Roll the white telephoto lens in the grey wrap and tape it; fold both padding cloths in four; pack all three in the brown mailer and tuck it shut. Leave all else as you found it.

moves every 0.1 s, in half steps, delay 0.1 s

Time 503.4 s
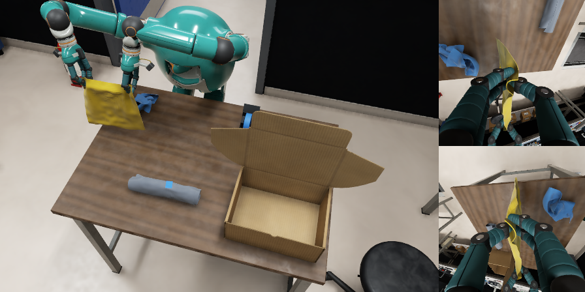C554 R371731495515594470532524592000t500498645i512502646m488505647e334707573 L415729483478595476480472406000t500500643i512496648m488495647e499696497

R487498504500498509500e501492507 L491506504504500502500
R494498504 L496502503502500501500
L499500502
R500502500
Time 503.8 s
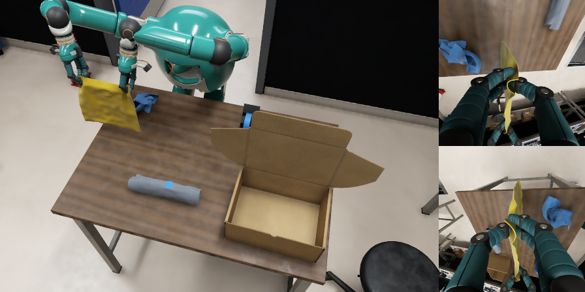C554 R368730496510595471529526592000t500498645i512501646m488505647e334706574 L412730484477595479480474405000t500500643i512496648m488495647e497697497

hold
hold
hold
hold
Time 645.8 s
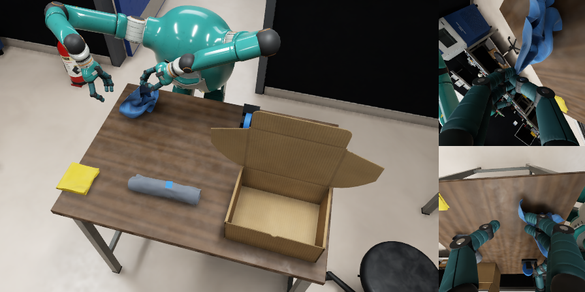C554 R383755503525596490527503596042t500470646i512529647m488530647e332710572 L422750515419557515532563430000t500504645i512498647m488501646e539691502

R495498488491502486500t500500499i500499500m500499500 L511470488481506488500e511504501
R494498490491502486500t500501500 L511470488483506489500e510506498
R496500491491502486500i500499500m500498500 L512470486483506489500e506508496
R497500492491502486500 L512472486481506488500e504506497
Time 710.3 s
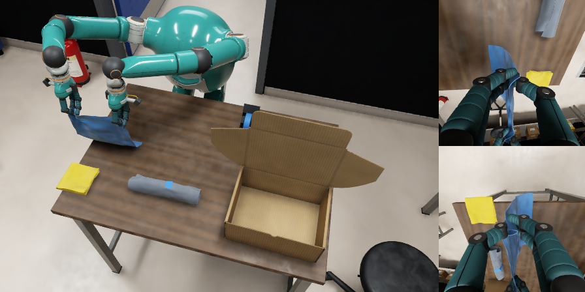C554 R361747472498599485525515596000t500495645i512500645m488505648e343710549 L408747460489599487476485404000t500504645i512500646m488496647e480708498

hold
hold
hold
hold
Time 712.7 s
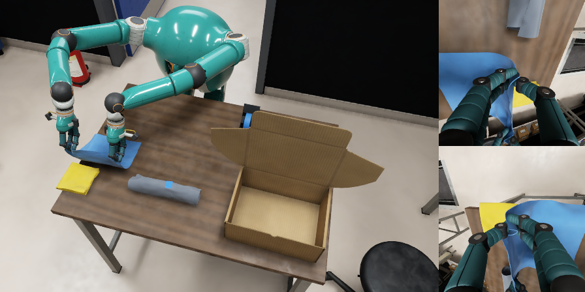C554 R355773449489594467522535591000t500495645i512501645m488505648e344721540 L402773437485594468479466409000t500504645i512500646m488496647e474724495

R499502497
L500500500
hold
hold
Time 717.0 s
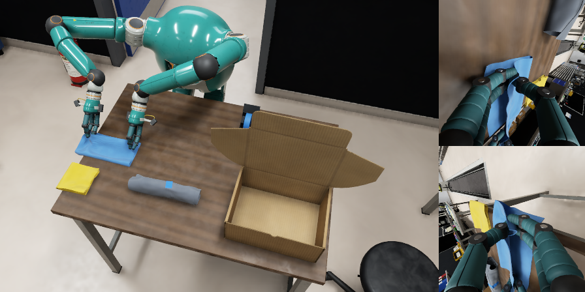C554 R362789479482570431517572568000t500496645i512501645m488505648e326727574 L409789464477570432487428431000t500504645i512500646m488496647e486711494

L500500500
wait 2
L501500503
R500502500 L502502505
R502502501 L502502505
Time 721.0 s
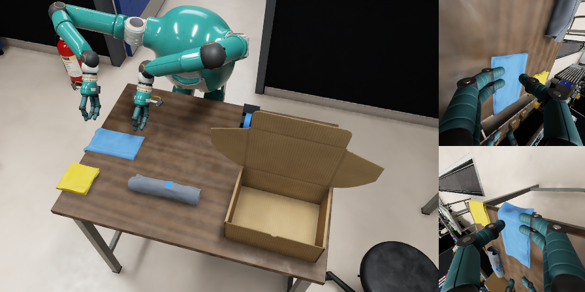C554 R362779494492576435525565572023t500480646i512519647m488520647e326723592 L415777480477576439486435425023t500521646i512480647m488481647e492701496

L502496501
hold
hold
hold
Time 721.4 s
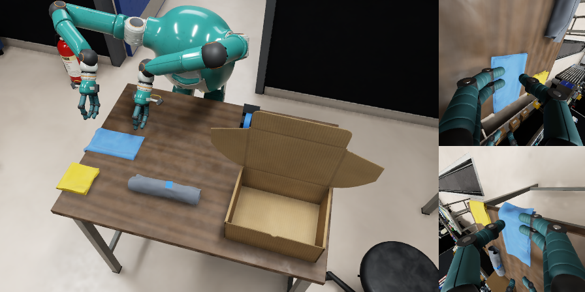C554 R362778495492576435526564572023t500480646i512519647m488520647e326723594 L415776481478576440486436424023t500521646i512480647m488481647e493700496

hold
hold
R496502500500498500500 L504498502502500501500
R491502500498494499500t500499500i500501500m500501500 L505494503
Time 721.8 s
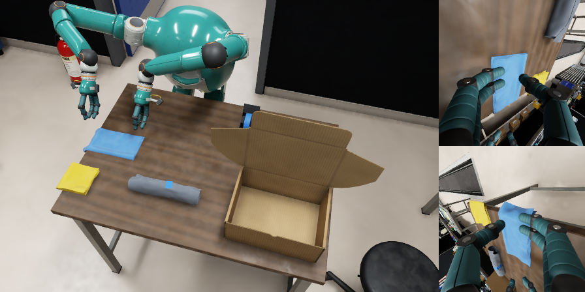C554 R362778495492576435525564572023t500480646i512519647m488520647e326723594 L415776481477576440486436424023t500521646i512480647m488481647e493700496

R488502501495490497500 L510490503504500500500
R485502503490488497500t500498500i500502500 L516486504507502499500
R480502503488486496500m500501500 L520482506510502498500
R479502502488482496500t500498500i500502500m500502500 L523480507510500498500
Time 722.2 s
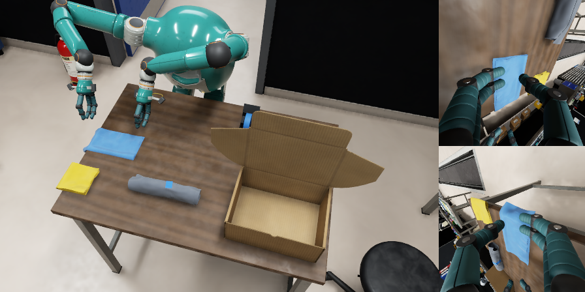C554 R359778495498573431521568571025t500479646i512521647m488520647e326723599 L418774482477579443485439422023t500521646i512480647m488481647e497699496

R474506502486478497500t500498500e507510544 L528478507512500499500
R471508503482476495500t500497500i500502500m500503500 L531476509513502500500e547486500
R474506502482476495500i500502500 L533474510514502498500
R476508503482476495500t500497500i500503500m500503500 L534474508514502498500
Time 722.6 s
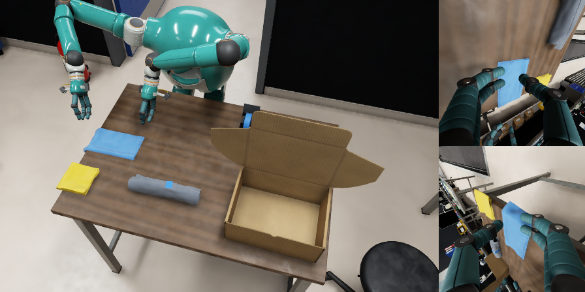C554 R354779495512564424512575565030t500476646i512522647m488523647e328724608 L424769484477584450485447417023t500521646i512480647m488481647e505697496

R479508501484478496500 L533480510514502498500
R482508500486480497500t500499500 L529484508512502499500
R485508499486480497500t500498500i500502500m500502500e496526512 L529484508510500498500
R485508499483478498500t500499500e495544511 L531482509512500499500
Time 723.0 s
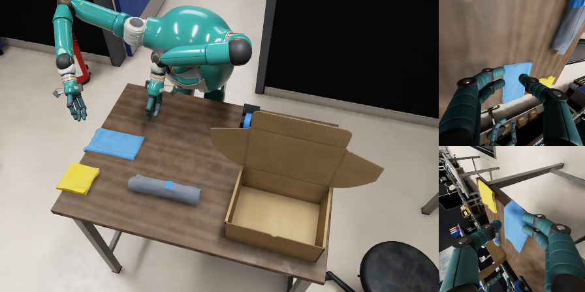C554 R350780495524556421505581559034t500474646i512525647m488525647e328725612 L430765486477588458483454413023t500521646i512480647m488481647e515696495

R489508499483476498500t500498500i500503500m500502500e495546506 L533482510513502500500
R492510498484476496500i500502500e495536497 L537482512514502498500
R495512497482476495500t500498500i500502500m500502500e494528490 L538484513514502498500
R497512496482476495500t500498500e493516483 L537484512514502498500
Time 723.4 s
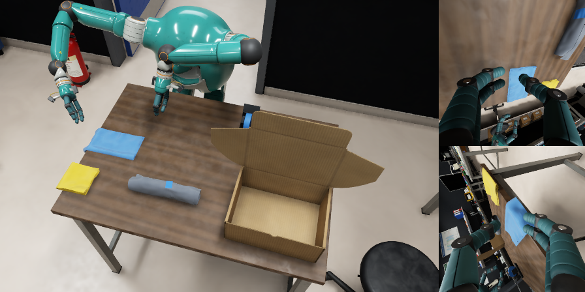C554 R347783495540544420498588548038t500472646i512527647m488527647e327734613 L439761489477592468482463409023t500521646i512480647m488481647e524696496

R499512497486478497500t500499500i500500499m500500499e493486465 L535486511515502497500
R500514496486478497500t500498500i500502500m500502500e492456446 L537486512515502497500
R497518492483476498500t500500499i500501500m500501500e492450424 L541486512517502498500
R496518487479476496500t500498500i500503500m500503500 L545486514519504498500
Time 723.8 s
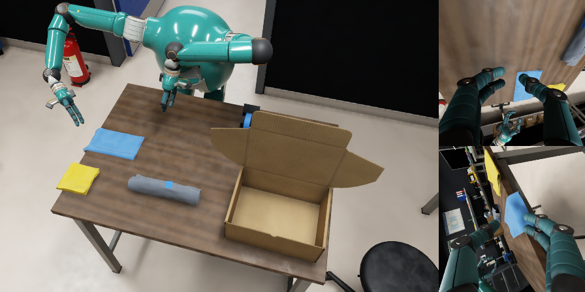C554 R347785494555534424493593537041t500470646i512528646m488528647e326732606 L447758492477595479480474406023t500521646i512480647m488481647e533696497

R497522485480476494500t500499500i500501500m500501500 L546486515520504497500
R498522481481476497500t500497500i500503500m500503500e500496403 L545486517520504497500
R501526480481476497500t500499500i500501500m500501500e502516409 L545488517520502497500
R502526483482478495500t500498500i500502500m500503500e503530420 L545490517517502498500
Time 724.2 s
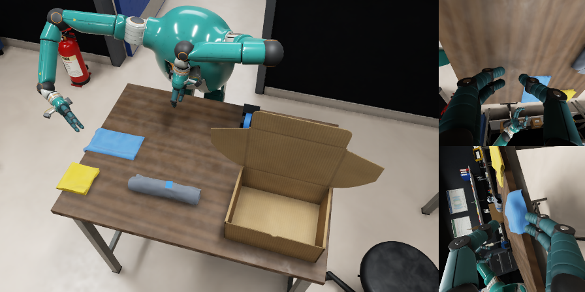C554 R347789491567524430491597524044t500469646i512530647m488530647e325726585 L455755495478597491477486404023t500521646i512480647m488481647e543699498

R504524484485480494500i500501500m500501500e503538437 L542492515515504497500
R503522486488482496500t500498500i500502500m500502500 L537494512513504497500
R502518487490486497500 L529492510512502499500
R503512490492490498500 L522496509510500498500
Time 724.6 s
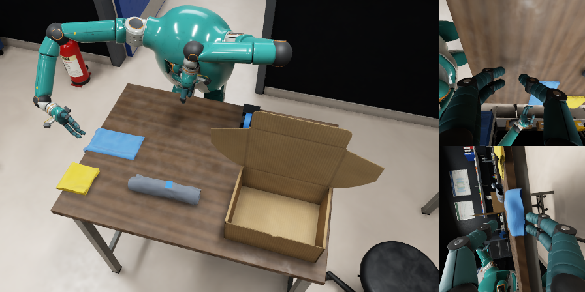C554 R348795488579514441491599510048t500467645i512532647m488532647e326733570 L465753499480598504474499403023t500521646i512480647m488481647e551701501

R503510495494492499500e500524487 L517496506507500499500
R502506496 L509498505
R500504500498498499500 L504500502501500498500
hold
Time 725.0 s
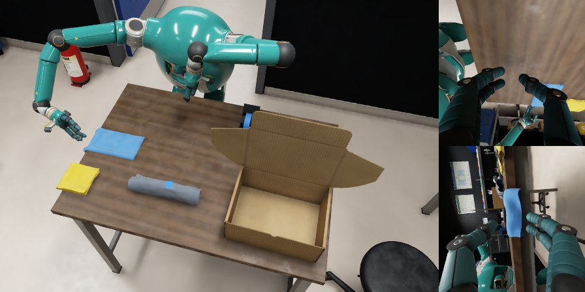C554 R348797487582511444491599506049t500466645i512533647m488533647e327738566 L468753500480598508474503403023t500521646i512480647m488481647e554703502

hold
Rt500499500i500501500m500501500
R501502498500498500500
R503504495500494500500
R506508492499490497500t500499500i500501500m500501500e505524482
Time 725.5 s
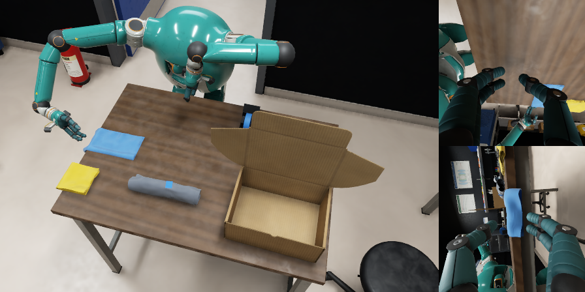C554 R348797487583510445491599506050t500466645i512533647m488533647e327739565 L468753501481598508474503403023t500521646i512480647m488481647e554703501

R510508489497488496500t500498500i500502500m500502500e507528479
R515510488497484496500e508536475
R524510483497482496500t500498500i500502500m500502500 L500500500
R530510482500482496500
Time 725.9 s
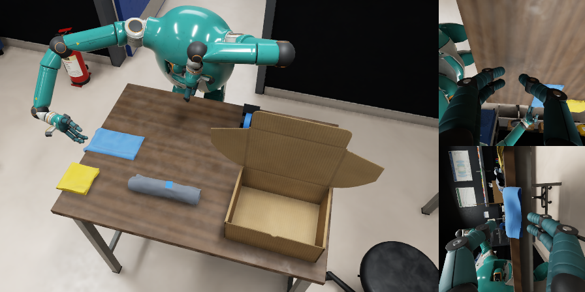C554 R351798485588508453493600503053t500464645i512534646m488534647e328745560 L468753500481598508474503403023t500521646i512480647m488481647e554702501

R533504479497484496500
R536504483
R534504486500498500500
R528500490
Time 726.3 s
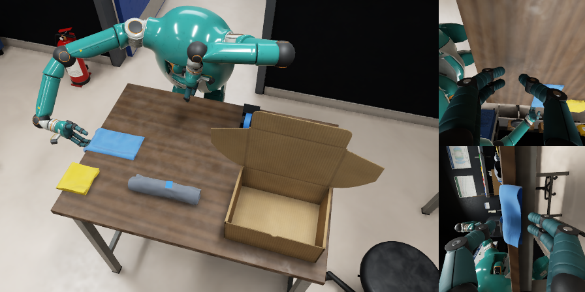C554 R357800481592505462495600502055t500463645i512535646m488535647e332750553 L468753500481598508474503403023t500521646i512480647m488481647e554703501

R522500491
R512498495
hold
R500500500
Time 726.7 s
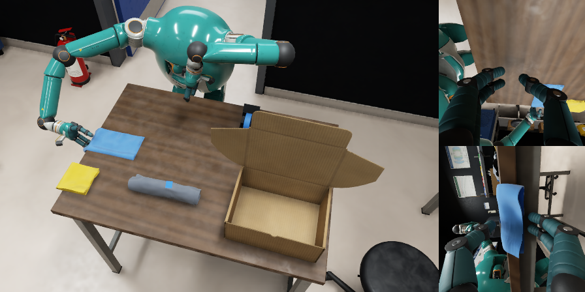C554 R363800479592505462495600502055t500463645i512535646m488535647e332749553 L468753500481598508474503403023t500521646i512480647m488481647e554703501

hold
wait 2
R503498499
R503496499
R503494499
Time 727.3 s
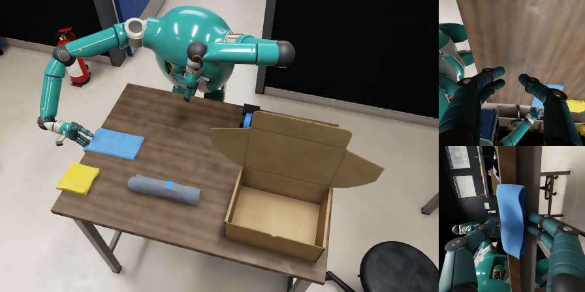C554 R363800479592505462495600502055t500463645i512535646m488535647e332749553 L468753500481598508474503403023t500521646i512480647m488481647e554703501

R503492499
R500488500
R497486501
R492490503
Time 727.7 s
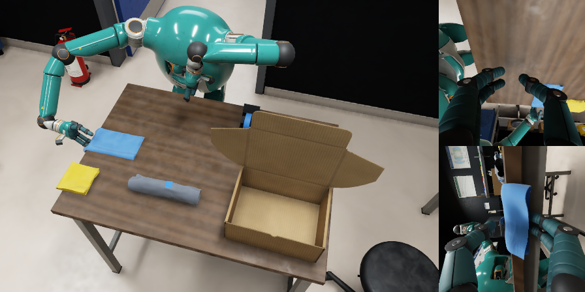C554 R363798479592505462495600502055t500463645i512535646m488535647e331747554 L468753500481598508474503403023t500521646i512480647m488481647e554703501

R487494503
R487494503
R489494503
R492496503
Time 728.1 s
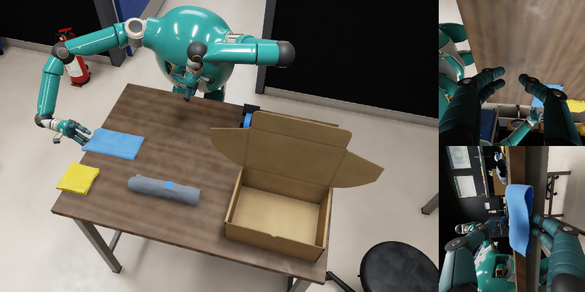C554 R361796479592505462495600502055t500463645i512535646m488535647e331747555 L468753500481598508474503403023t500521646i512480647m488481647e554703501

R495498502
hold
hold
hold
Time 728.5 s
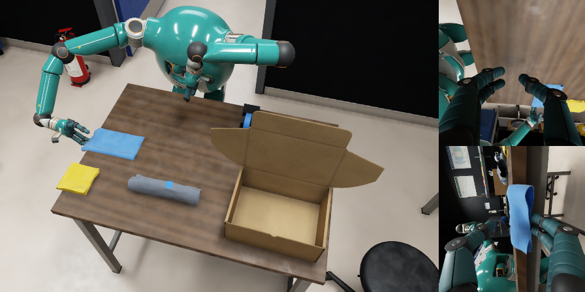C554 R360795480592505462495600502055t500463645i512535646m488535647e331746555 L468753500481598508474503403023t500521646i512480647m488481647e554703501

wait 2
Rt500502500i500498500m500498500
Rt500511498i500492499m500492499
Rt500503500i500498500m500498500
Rt500513497i500490498m500490498
Rt500501501i500498501m500498501
Rt500505500i500496500m500495500
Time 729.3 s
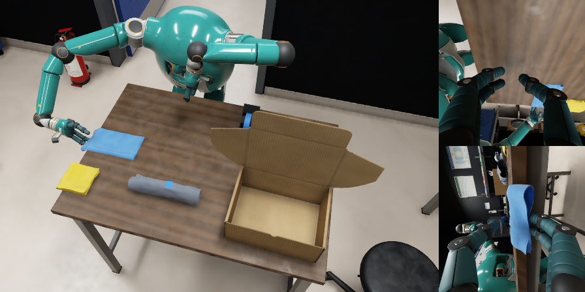C554 R360795480592505462495600502043t500470645i512531646m488530646e331746555 L468753500481598508474503403023t500521646i512480647m488481647e554703501

Rt500512497i500490498m500490498
Rt500498501i500500501m500500501
Rt500498501i500501501m500501501
Rt500500501i500499500m500499500
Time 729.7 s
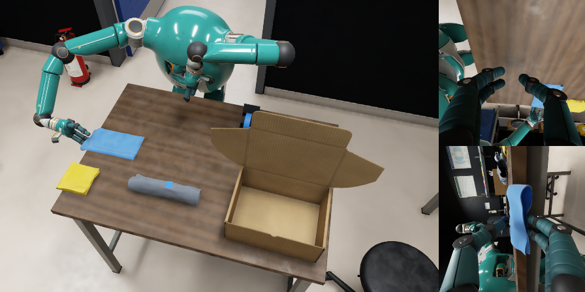C554 R360795480592505462495600502026t500480643i512523645m488522645e331746555 L468753500481598508474503403023t500521646i512480647m488481647e554703501

Rt500502501i500497500m500497500
Rt500504501i500495500m500495500
hold
Rt500506498i500496499m500495499
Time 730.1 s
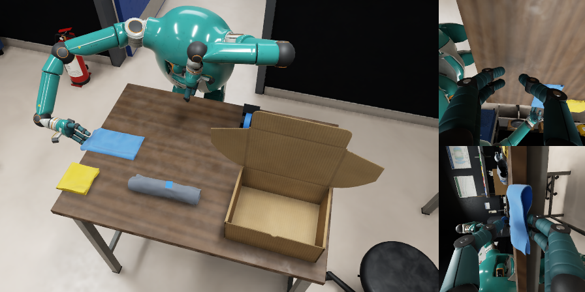C554 R360795480592505462495600502028t500478645i512523646m488522646e331746555 L468753500481598508474503403023t500521646i512480647m488481647e554703501

Rt500516494i500489496m500488496
Rt500499500i500499500m500499500
Rt500499502i500498501m500498501
Rt500496502i500503502m500503502
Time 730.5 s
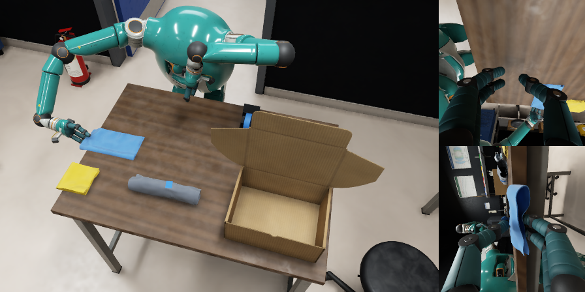C554 R360795480592505462495600502012t500487643i512516644m488515645e331746555 L468753500481598508474503403023t500521646i512480647m488481647e554703501

Rt500508498i500495499m500495499
Rt500502500i500499500m500499500
Rt500507497i500494498m500494498
Rt500499502i500499501m500499501
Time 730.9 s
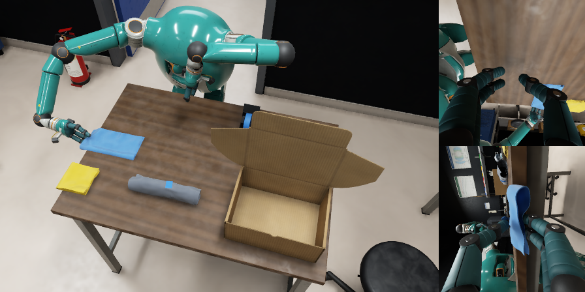C554 R360795480592505462495600502010t500487644i512515645m488514645e331746555 L468753500481598508474503403023t500521646i512480647m488481647e554703501

Ri500498501m500498501
Rt500498502i500498501
Rt500508497i500494498m500494498
Rt500501500i500499500m500499500
Rt500505498i500497499m500496499
